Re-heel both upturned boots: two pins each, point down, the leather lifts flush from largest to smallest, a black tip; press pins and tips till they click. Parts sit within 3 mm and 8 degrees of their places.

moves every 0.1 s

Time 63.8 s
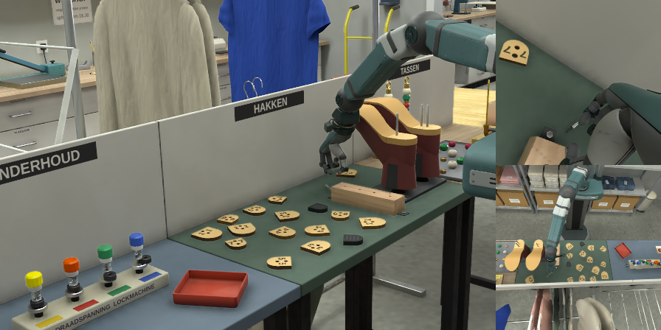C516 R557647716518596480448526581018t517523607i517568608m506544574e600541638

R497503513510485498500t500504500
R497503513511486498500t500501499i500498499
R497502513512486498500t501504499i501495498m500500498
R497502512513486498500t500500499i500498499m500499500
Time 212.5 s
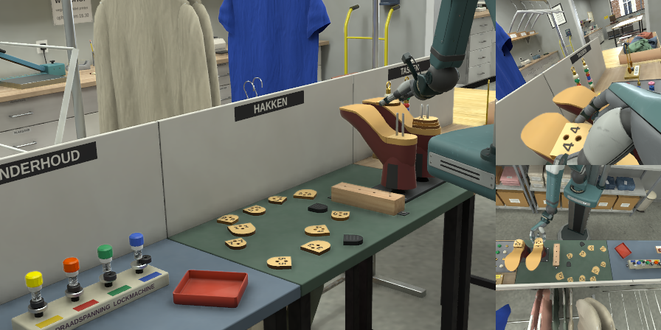C516 R595591712430550551559501581032t515514624i515578625m506543568e625488623

R549497540501511500500
R550500541500511499500
R549501540500510499500
R546503537500509500500
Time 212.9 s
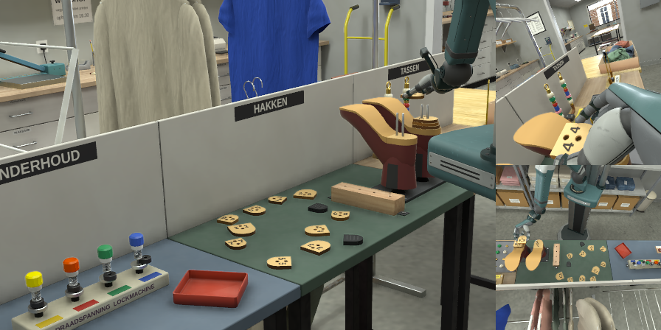C516 R616591729438550561570500571032t515514624i515578625m506543568e632492629

R540507532500508500500
R526513521500505500500
R513516509
R505511502
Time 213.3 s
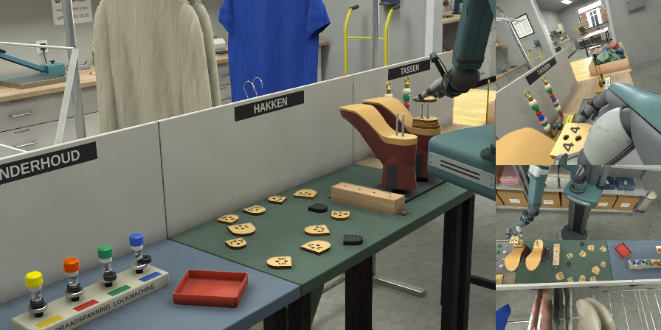C516 R625597737442550564574500567032t515514624i515578625m506543568e636498636

hold
hold
hold
R500500500500500499500
R499500500499499497500
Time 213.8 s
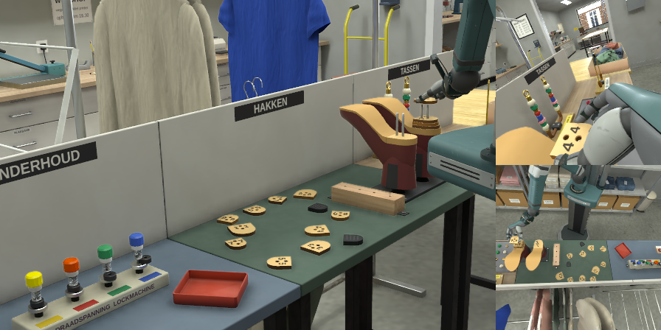C516 R625597737442550564574500567032t515514624i515578625m506543568e636498636

R499500500498498495500
R499501500498497493500
R499501501498496493500
R499501501498497493500
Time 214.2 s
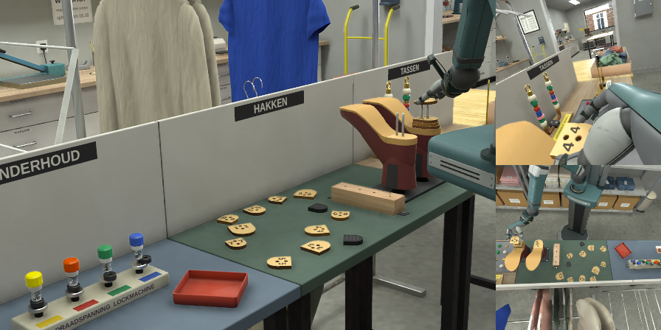C516 R625598737444557560571495570032t515514624i515578625m506543568e636498636

R499503501499498495500
R499505500
R500507500
R500507500500500500500
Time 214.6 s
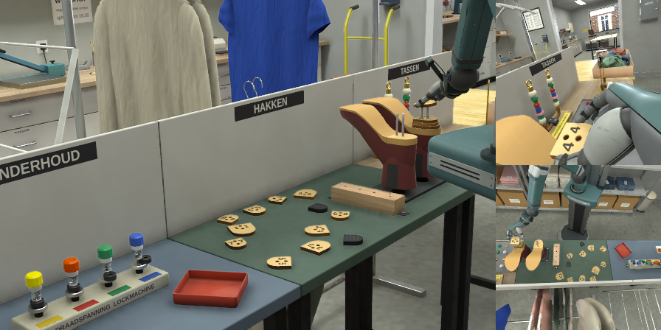C516 R625600737446560558569493572032t515514624i515578625m506543568e636499636

hold
R500502500
hold
Rt499505500i501495500
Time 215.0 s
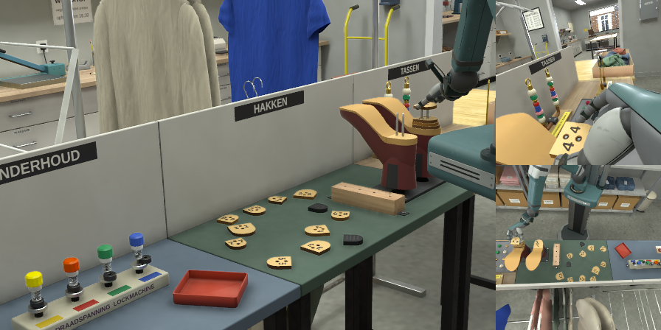C516 R625601737446560558569493572032t515514624i515578625m506543568e636499637

Rt499504500i501496500
R500499500t500501500i500499500
R500497500t501499500i500501500
R500492500t501497500i500503500
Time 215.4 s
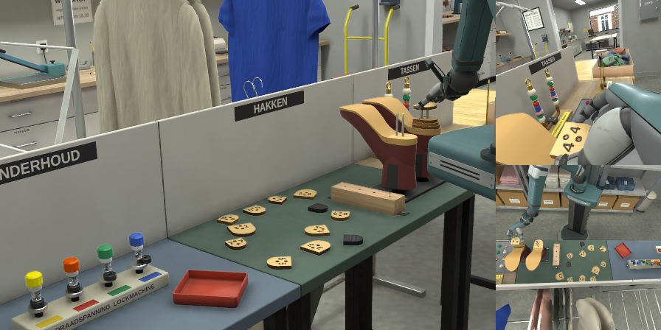C516 R625600737446560558569493572033t515513624i515579625m506543568e636499637

R500488500t501497500i500503500
R500492499t500498500i500503500m500500501
Rm500500504
R500500500m500500505
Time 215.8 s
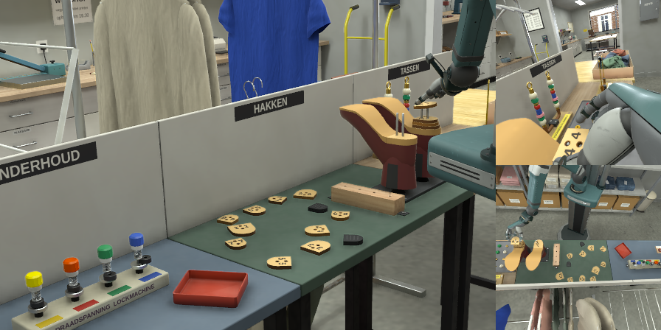C516 R625597737446560558569493572037t516511624i515582625m506543569e636497635

hold
Rt500506500i500494500m500500503
R500499500498499498500t500512500i500488500
R500499501495498496500i500488500
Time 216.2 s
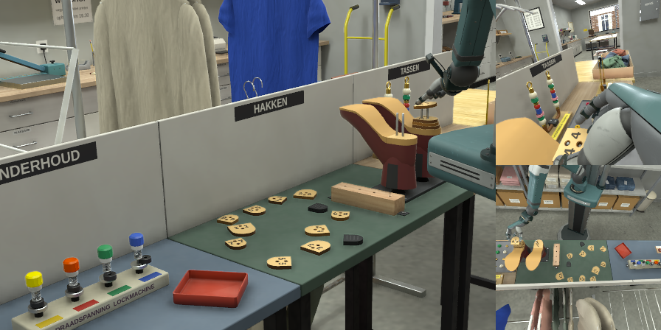C516 R625597737446562557569493572030t515515625i515577625m506543574e636497635

R500499502491496493500t500503500i500497500
R500499502488494490500t501514497i502486497m500500498
R499498502487492488500t500503500i500498500m500500501
R499498502486491487500t500501500i500498500m500500501
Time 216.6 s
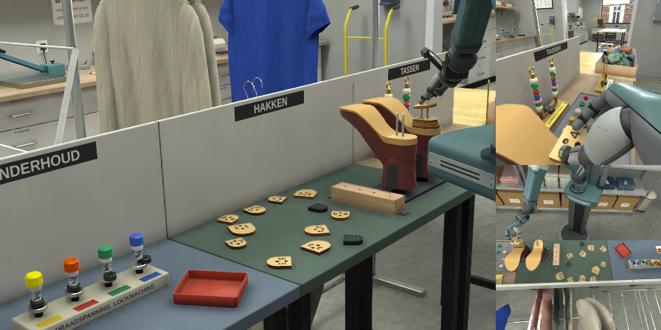C516 R625597737450574545563496577015t516525624i516567624m506543573e636494632

R500498502488492489500t500509498i500491498m500500499
R500500502492493492500t499498500i499502500m500501500
R500507501496496496500
R500514500
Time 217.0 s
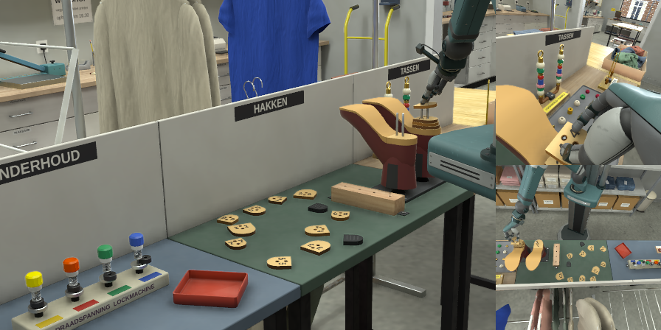C516 R625598737458587527553500584013t515527623i515566625m507544574e636495633

R500519500t500497501i500504501
R500521500i500504501
R500519500t500498501
R500515500
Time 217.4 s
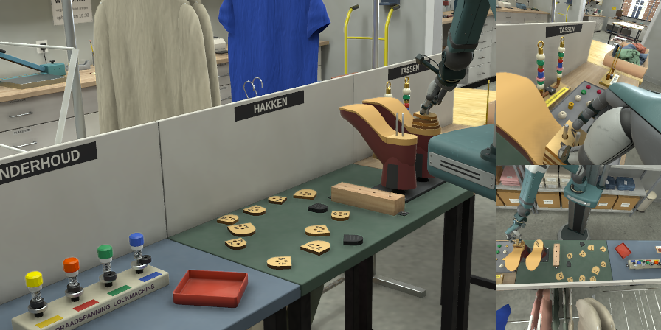C516 R625606737458587527553500585017t516525624i516569625m507544574e636498636

R501509500i499503501
Rt498498500
hold
Rt497498500i499503500
R500505499t497492500i499509500
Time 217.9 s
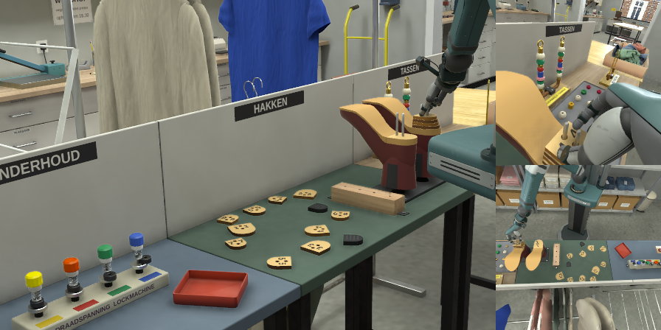C516 R625606737458586528553499584017t517524624i516569626m507544574e636499637

R500496499t496478500i498524499
R498484499t496470499i499530498
R489471496500497500500t499480499i500520498
R476466490499494498500t501495500i501503500
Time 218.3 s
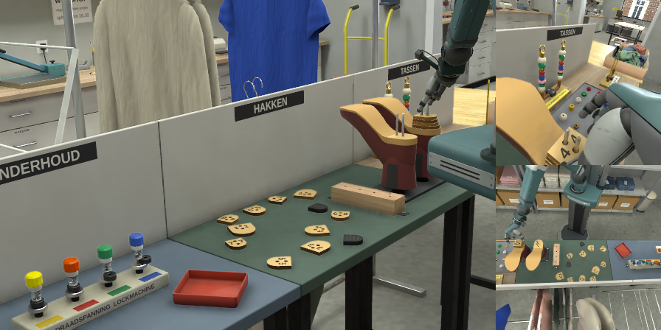C516 R624600736458587526552500585056t513499624i514596624m507544574e635495633

R459474484498490497500t502504500i501495501
R446486480498487497500i500494501
R440493477499486497500
R438494476499485497500t500501500
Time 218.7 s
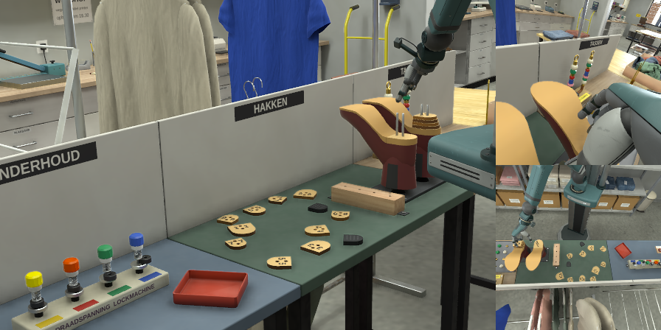C516 R603592728458589517536500593050t515503624i515591625m507544574e629489625

R437494476498484496500
R437494476498484496500
R437497476499484497500
R438501476500485497500
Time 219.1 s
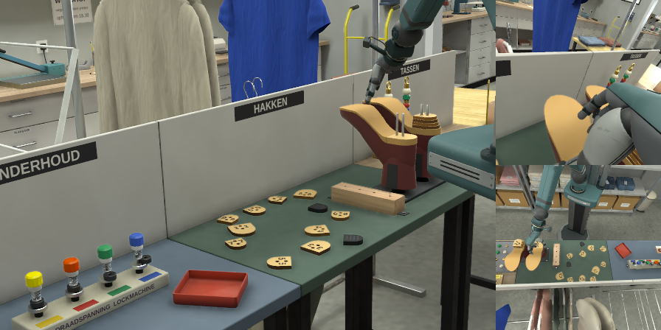C516 R577590718461592505514500599049t515503624i515591625m507544574e620488621

R441512477500486497500
R444525478500486497500
R447535479500487497500
R449539480500488498500
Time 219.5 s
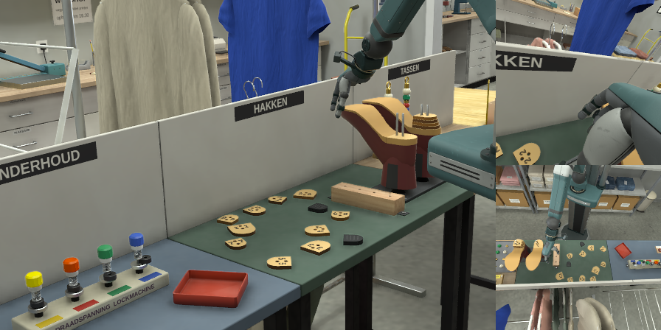C516 R554600708465594497492500600049t515503624i515591625m507544574e610493624

R451541480500489498500
R452542480500489498500
R453542481501489498500
R453541481501489498500
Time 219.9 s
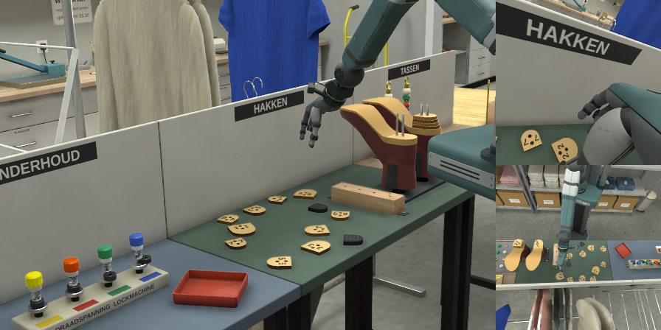C516 R533618700470595492475501597049t515503624i515591625m507544574e597505628

R453541481501489499500
R453542481501490499500
R454542481501491499500
R455541481501491499500
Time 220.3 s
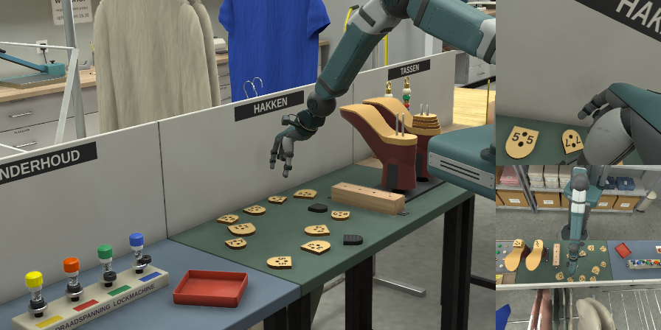C516 R513636692474596488461501592049t515503624i515591625m507544574e583521630

R460540483501493500500
R468538487501494500500
R481531492
R493521497
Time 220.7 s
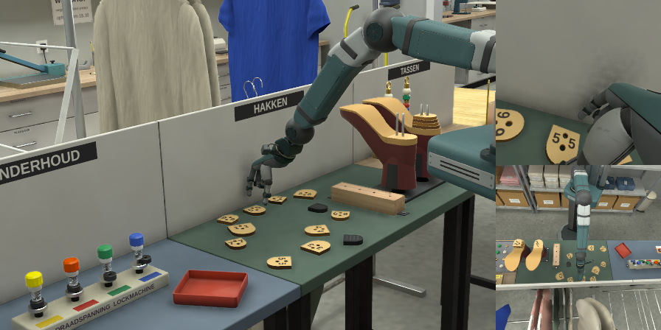C516 R500652686476596487452501588049t515503624i515591625m507544574e575538629

R499510500
hold
hold
R500500500500500500500
R500501500t500506500i500494500
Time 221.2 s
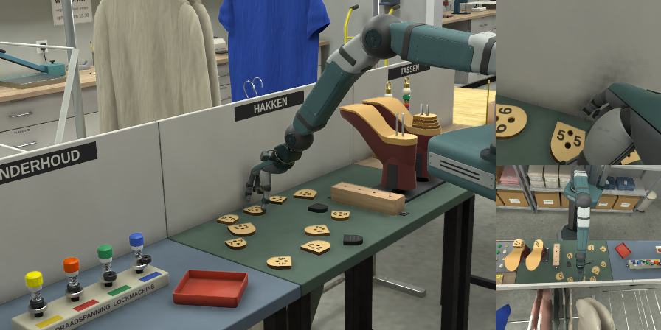C516 R499655686476596487452500588049t515503624i515591625m507544574e574541630

R500505501
R500508501t500506500i500494500
R500509501t500505500i500494500
R500507500t500505500i500494500
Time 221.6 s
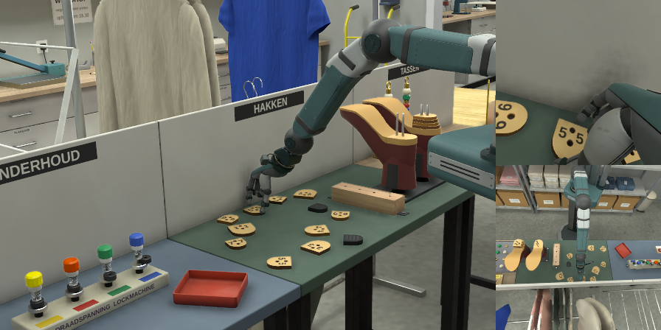C516 R499657686476596487452500588039t515510624i515584625m507544574e574543630

R501505500i500495500
Rt500504500i500495500
Rt500501500i500498500
R500500500t500503500i501496500m500499498
Rm500500497
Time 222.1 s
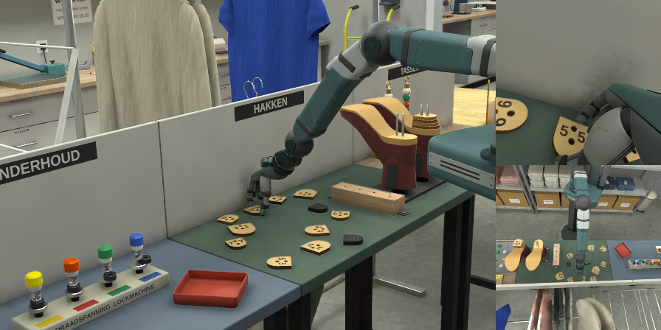C516 R499659686476596487452500588034t515512624i515579625m507544574e574544630

Rt500504500i501496500
Ri500496500m500500497
Rm500500497
R499500498501496498500
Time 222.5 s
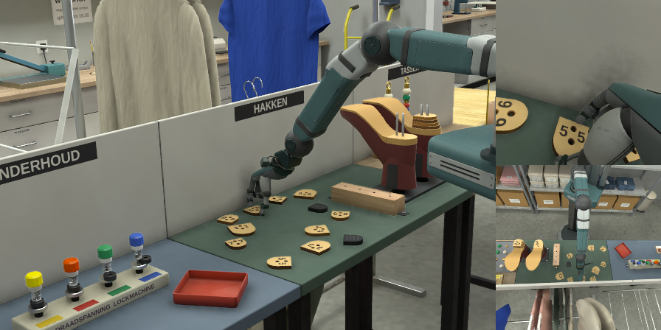C516 R499659686476596487452500588034t515512624i515579625m507544569e574544630

R498500496503492495500
R497499495505488493500
R497500496506486491500
R498500497505488493500
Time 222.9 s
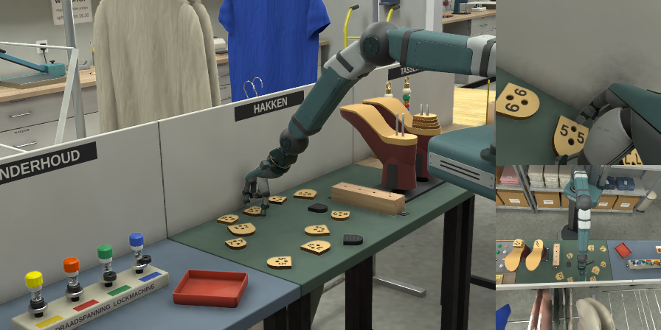C516 R499659685489599491437500578034t515512624i515579625m507544568e573544629

R499500499504492496500
hold
hold
hold
R500499499t500502500i500498500
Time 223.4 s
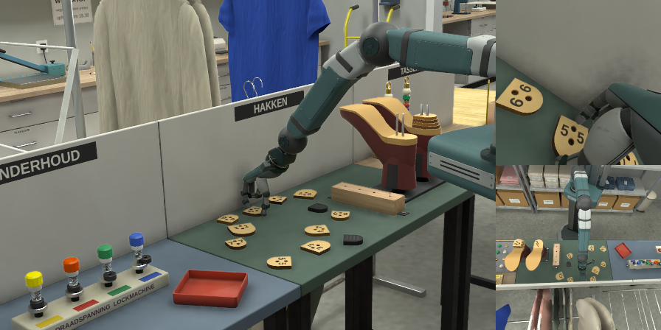C516 R499658685492599493433500574034t515512624i515579625m507544568e573545629

R500498499t501500500i500499500
R500493500501498499500t500498500i500502500
R500488500502495497500t500496500i500504500
R499490499505490495500t499490500i500512500m500500501
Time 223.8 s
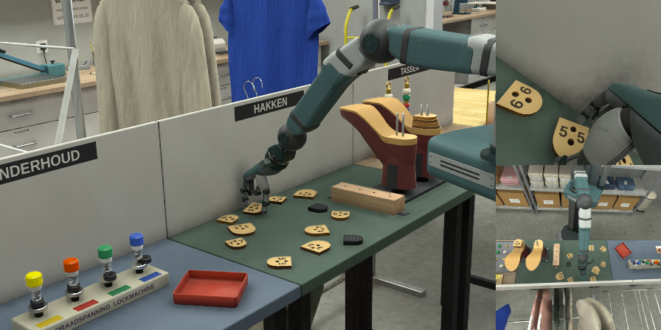C516 R499656684494600494431500572037t515510624i515581626m507544568e573542628

R498496498507487494500t500492500i500510500m500500503
R499500499506489495500t500495500m500500504
R500500499504493497500t500499500i500501500m500500504
hold
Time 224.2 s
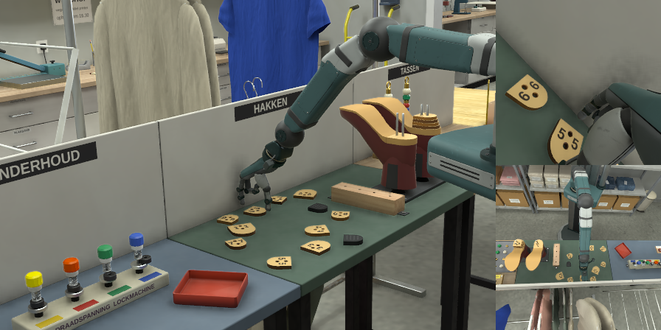C516 R498655684502600503420500561049t515503624i515590626m507544572e573542628

Rm500500502
hold
hold
R501505501t500504500i500496500
R503509502
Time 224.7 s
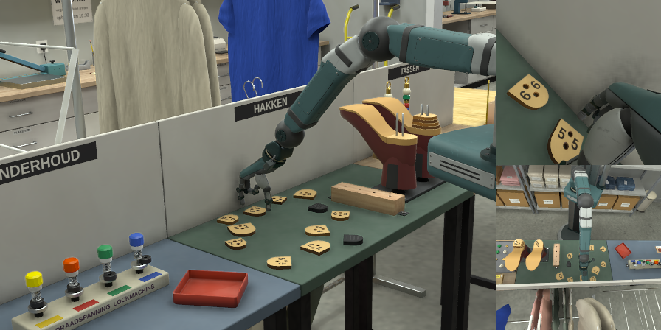C516 R499655684502600503420500560048t515504624i515589626m507544574e572542628

R502509501t500504500
R501507500t500504500i500497500
Rt500504500i500496500
R500502500t500504500
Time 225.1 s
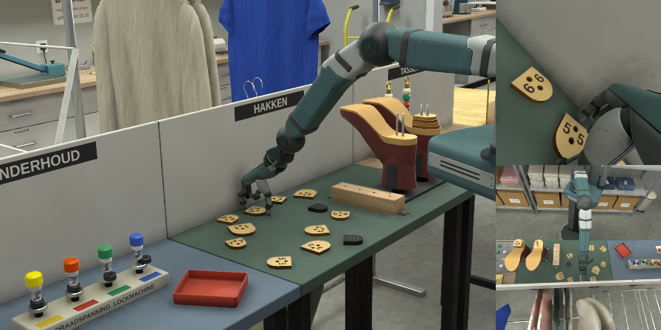C516 R499659684502600503420500560040t515509624i515584626m507544574e572544628

Rt500504500i500496500
Rt500504500i500496500
Ri500496500
Rt500503500i500495500
Rt500504500i500495500
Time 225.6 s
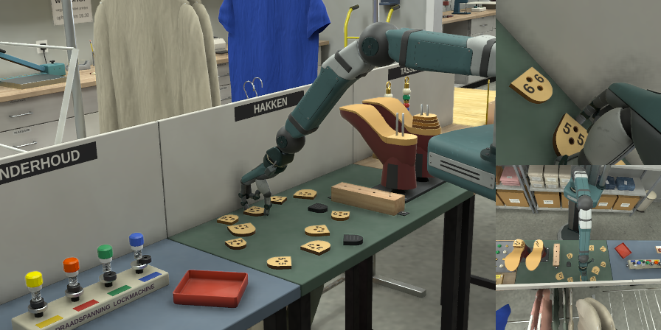C516 R499659684502600503420500560034t515512624i515580626m507544574e572545628

R501500500500500499500t501500500i500499500
R500500500502497498500t501503500i501496500m500500498
R500500500504493497500m500500497
R499500498508488495500t500505499m500500497
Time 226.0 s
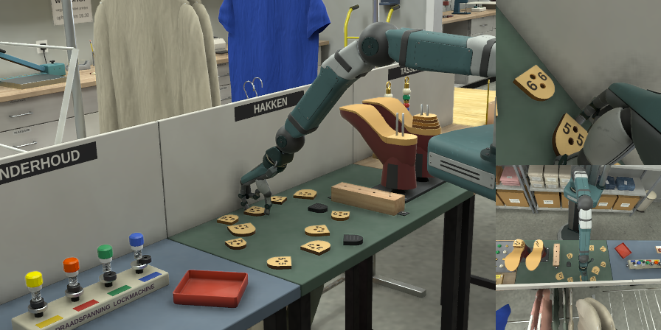C516 R499659685505600507416500554034t515512625i515579626m507544572e572545628

R499500497511483494500i500495499m500500497
R500501497514480493500m500500497
R500501497516479494500
R500501497517479495500
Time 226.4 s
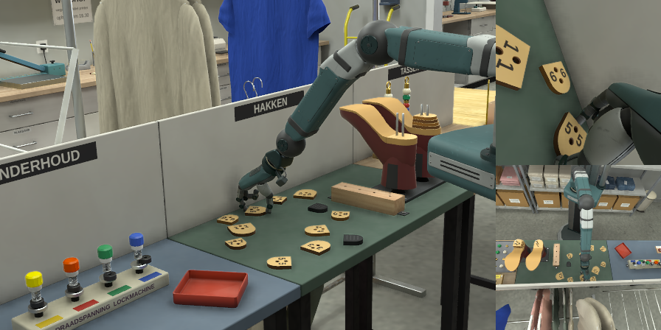C516 R499659684508595531404499526033t515513624i515578625m507544569e571543627

R501501496518480496500
R501501496516484497500
R501501497514487498500
R501501499510492499500
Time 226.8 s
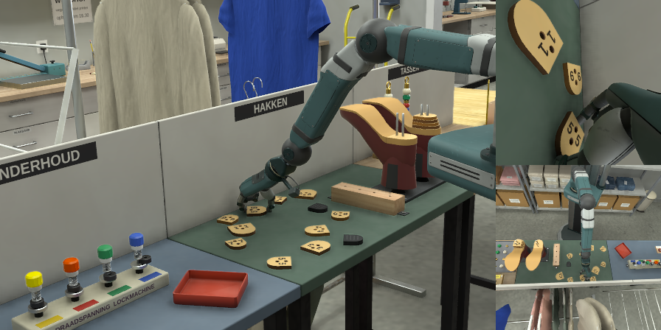C516 R499659684502585553400500504033t515513624i515578625m507544569e570542625

R500501500506496500500
hold
hold
R501500500500500500500
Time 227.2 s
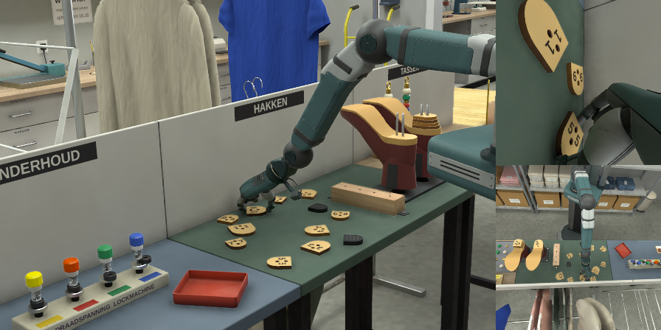C516 R499659684501583556400500501033t515513624i515578625m507544569e570543625

hold
Rt499503500i500497500
Rt500501500i500499500
R500498501t500499500i500501500
R500492501498502500500t500497500i500503500
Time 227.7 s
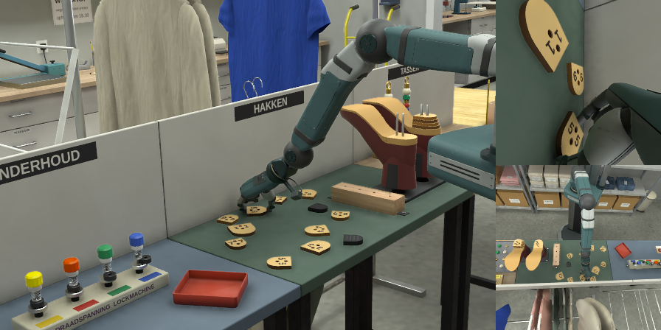C516 R499659684501583556400500501034t515512624i515579625m507544569e570542625

R500488501495504500500t500495500i500505500
R499491502489509501500t500492500i500509500m500500503
R499496503484515502500t500495500i500507500m500500504
R499498503481519503500t500498500m500500504
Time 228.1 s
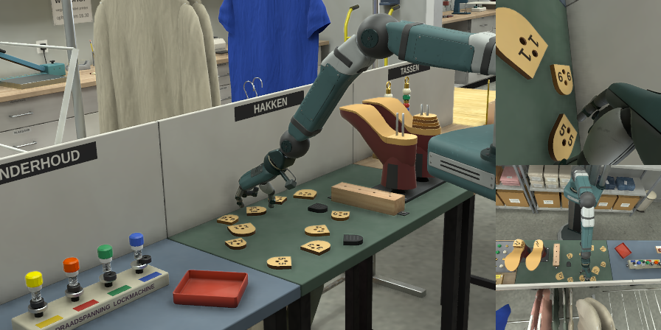C516 R499655684506591542401500515045t515505624i515587625m507544571e571540626

R499499503481521504500m500500503
R499499503483521506500
R500499503484522507500
R501500503485523508500
